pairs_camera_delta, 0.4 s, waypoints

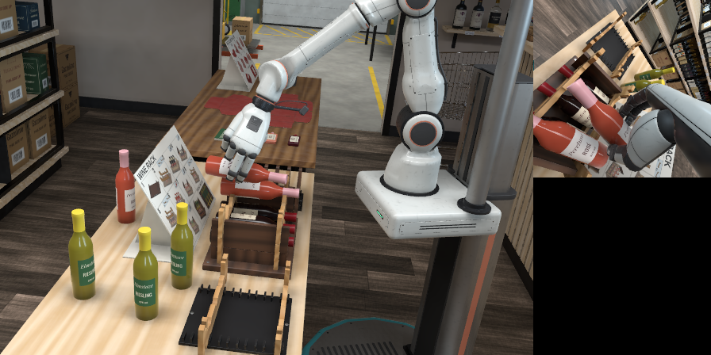R -79 -28 1639, -35 62 70, -28 65 -71, 51, tips 23 31 177, 34 103 178, 9 102 178, -14 62 80, -31 59 72. Base. Camera 897, 6 -91 -41

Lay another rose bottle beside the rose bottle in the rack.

position x=+36 y=+57 z=+5 rotation rx=+5.4 ry=-6.5 rz=-5.5 grip=-15 thumb thumb_x=+1 thumb_y=+41 thumb_z=-13 index index_x=-2 index_y=-21 index_z=-5 middle middle_x=-1 middle_y=-20 middle_z=-7 ring ring_x=+0 ring_y=+0 ring_z=+0 little little_x=+1 little_y=+0 little_z=+0
